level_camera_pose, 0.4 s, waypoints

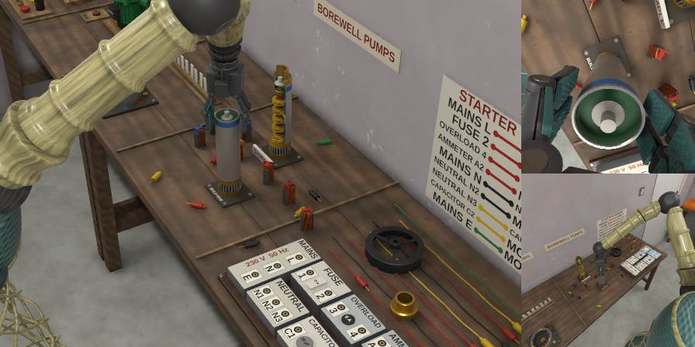R -86 1033 1610, 0 100 -1, 99 0 -16, 70. Base. Camera 1248, 0 59 80, 100 1 0
R479758653500600499599500484070 B500500500

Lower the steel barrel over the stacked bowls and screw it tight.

R479758653500600499575500566070
